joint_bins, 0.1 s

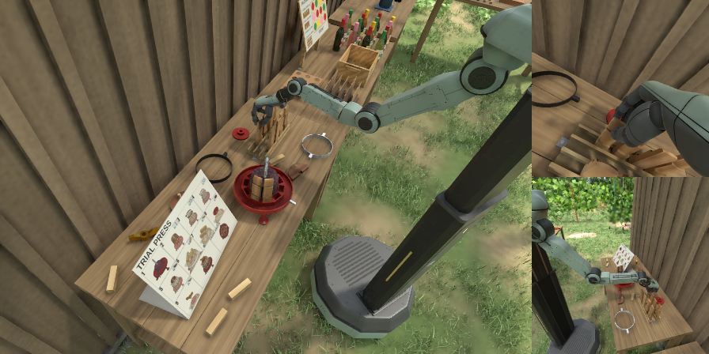R joints -23 34 60 17 -56 -11, 716 351 148, -5 17 -98, 85 53 5, 9, tips 19 40 149, 31 69 150, 9 68 150, -14 48 80. Torso joints 783. Base. Camera -304 1028 1158, 53 -39 -75, -51 -85 8

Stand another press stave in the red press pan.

128 128 128 128 128 128 0 129 135 126 127 125 126 128 125 127 128 128 126 128 128 128 128
